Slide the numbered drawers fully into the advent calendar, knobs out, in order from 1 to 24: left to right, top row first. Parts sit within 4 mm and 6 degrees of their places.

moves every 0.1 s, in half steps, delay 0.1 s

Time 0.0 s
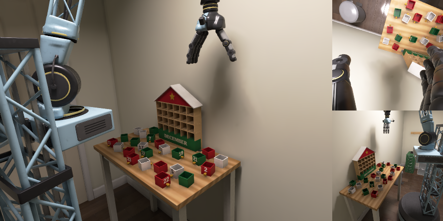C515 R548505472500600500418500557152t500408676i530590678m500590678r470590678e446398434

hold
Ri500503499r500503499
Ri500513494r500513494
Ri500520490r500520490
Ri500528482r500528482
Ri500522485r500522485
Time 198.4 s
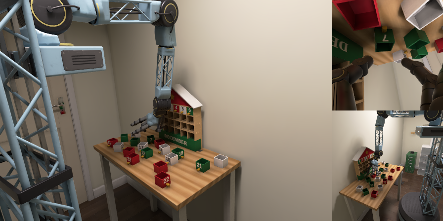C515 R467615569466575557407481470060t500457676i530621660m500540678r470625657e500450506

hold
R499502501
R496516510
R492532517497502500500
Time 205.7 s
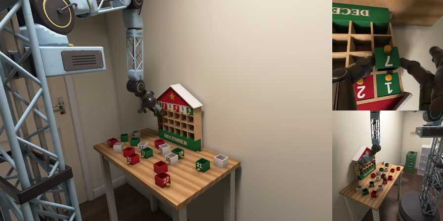C515 R479589586536573559425485565047t500463676i530594676m500533678r470595676e460424529

hold
Rt500499500
Rt500499500m500501500
R500500500499502501500t500496500m500503500
Rt500494500i500513494m500507500r500512494
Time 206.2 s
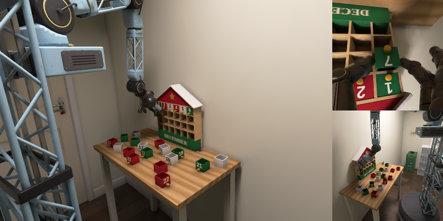C515 R479589586536573558426485565051t500461676i530594676m500535678r470595676e460424529

R500500500500500500500i500520489m500506500r500519489
Rt500498500i500523485m500504500r500520488
R496498496501500501500i500518487m500501500r500516489
R482494484506500505500i500512491r500512491e522494488
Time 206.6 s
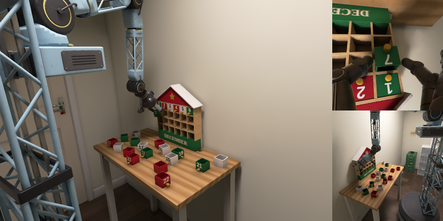C515 R478589586536573558426484565061t500457676i530617663m500541678r470615665e460424529

R466490474509498508500i500507494r500509493e532496483
R458490475510498510500r500506495
R454490493507498510500
R455494519i500505496
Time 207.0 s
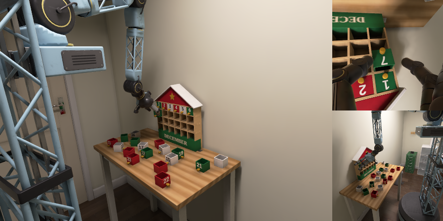C515 R470587582531571563427476563061t500457676i530620661m500541678r470624658e464423527

R465496538i500505496
R487498540
R507496534i500503497e500502500
R524496527e511500494
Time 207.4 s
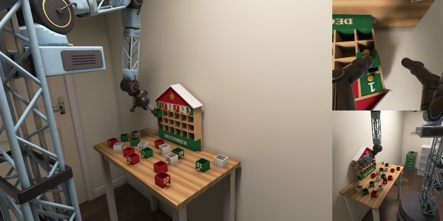C515 R467586590530571563426475563060t500457676i530624658m500541678r470624657e461423529

R528496523
R526496522
R522496518
R515498511
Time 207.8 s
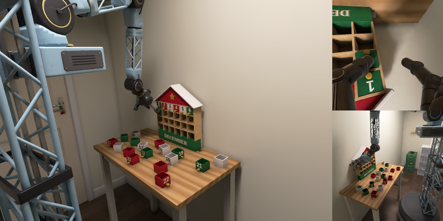C515 R472585594530572563427475563060t500457676i530625657m500541678r470624657e462423528

hold
hold
R480498484
R455500461501500499500
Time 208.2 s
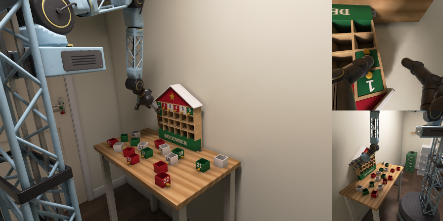C515 R471585594530572563427475564060t500458676i530625657m500541678r470624657e462423528

R434514436500512500500e470510518
R431528425499526501500e457526529
R427544414496540504500e448540536
R428554406496548504500e441552540
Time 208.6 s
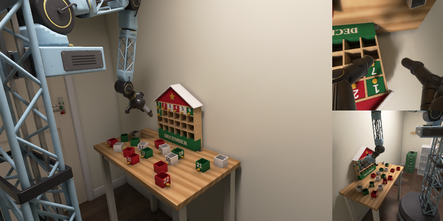C515 R458590579538573557438474574060t500457676i530625657m500541678r470624657e454427533

R427558402495554506500e442564539
R427560399495558506500e452572534
R427562399495560506500e459578530
R428562398495558506500e467584524
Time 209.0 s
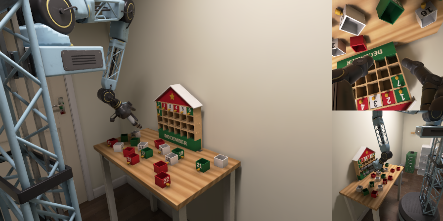C515 R443602558553576537473474593060t500457676i530625657m500541678r470624657e445440539

R430560399496558507500
R431558404497556506500
R443550420497546506500
R458536442499534504500
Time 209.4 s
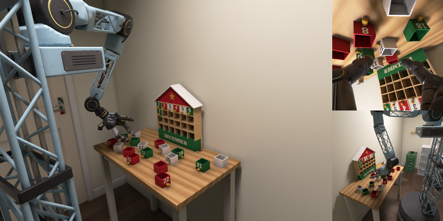C515 R430613539560579514510475596060t500457676i530625657m500541678r470624657e441456542

R479518467497518503500e507532501
R492508488499508501500e507514498
hold
hold
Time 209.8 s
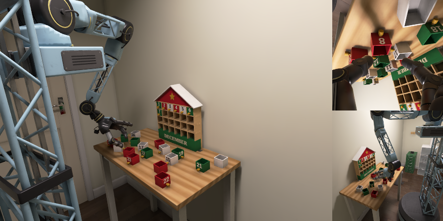C515 R427616535560579509519475595060t500457676i530625657m500541678r470624657e441460542

R500498500
hold
R501498499
hold
hold
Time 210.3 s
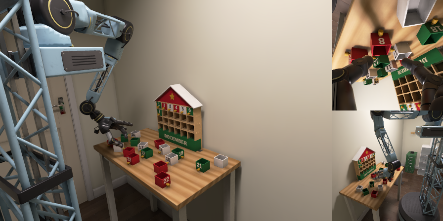C515 R427616535560580509518476595060t500457676i530625657m500541678r470624657e441460542

hold
R513516495
R522532491500498500500
R522542491
R514542494
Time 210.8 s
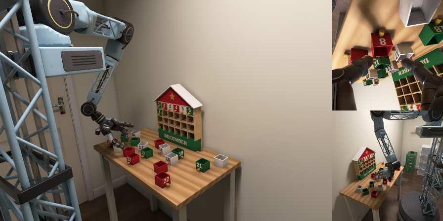C515 R430620533560580509518476595060t500457676i530625657m500541678r470624657e442464542

R506542497
R501542499
R500540500e500538497
R500536500500500500500
